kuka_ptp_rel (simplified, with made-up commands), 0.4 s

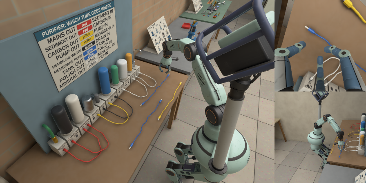R joints 40 39 71 5 58 -136, 458 -408 896, 3 -9 -100, -8 99 -9, 47, tips 0 -52 146, 18 10 147, -18 10 147. Torso joints 204. Base. Camera 48 754 1766, 37 -63 -68, -86 -51 0

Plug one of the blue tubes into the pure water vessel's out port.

PTP_REL {A1 2.78, A2 5.96, A3 -3.62, A4 1.89, A5 0.35, A6 -0.85}
GRIP(46.9)
